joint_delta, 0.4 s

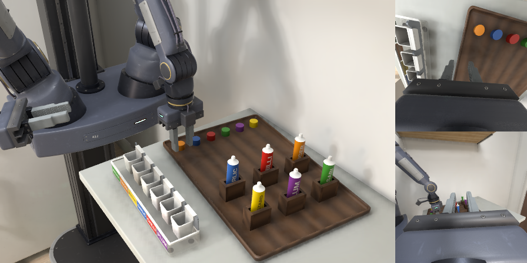R joints 1 28 -44 118 83 107 27, 418 -213 317, 42 90 15, 91 -42 0, 26. L joints -60 47 -49 123 28 32 -4, 353 93 83, 1 0 -100, -2 100 0, 34. Torso joints 580. Base. Camera 1215 -418 782, -70 45 -55, 55 83 -2

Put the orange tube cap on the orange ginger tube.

R499499500500500499502500 L468522452627705434769500 B500500500
